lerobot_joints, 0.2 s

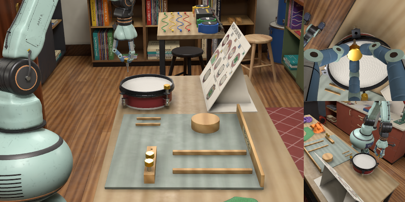R joints 38 21 91 9 58 43, 413 -312 1013, 5 0 -100, 9 -100 1, 19, tips 0 -17 146, 16 9 146, -15 9 146. Torso joints 249. Base. Camera -1341 -509 1538, 92 5 -38, 4 -100 -3
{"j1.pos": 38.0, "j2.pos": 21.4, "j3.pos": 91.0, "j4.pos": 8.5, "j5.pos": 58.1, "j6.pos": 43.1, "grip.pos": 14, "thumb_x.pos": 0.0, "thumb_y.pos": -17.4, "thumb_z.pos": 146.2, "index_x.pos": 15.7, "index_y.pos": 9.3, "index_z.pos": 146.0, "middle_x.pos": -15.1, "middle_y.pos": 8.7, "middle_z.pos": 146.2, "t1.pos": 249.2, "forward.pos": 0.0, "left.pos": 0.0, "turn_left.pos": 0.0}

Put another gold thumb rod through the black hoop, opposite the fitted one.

{"j1.pos": 37.4, "j2.pos": 23.1, "j3.pos": 89.1, "j4.pos": 8.4, "j5.pos": 59.4, "j6.pos": 40.2, "grip.pos": 3, "thumb_x.pos": 0.0, "thumb_y.pos": -4.1, "thumb_z.pos": 139.8, "index_x.pos": -2.1, "index_y.pos": -0.8, "index_z.pos": 136.0, "middle_x.pos": 2.4, "middle_y.pos": -1.6, "middle_z.pos": 135.8, "t1.pos": 249.3, "forward.pos": 0.1, "left.pos": 0.1, "turn_left.pos": 0.0}
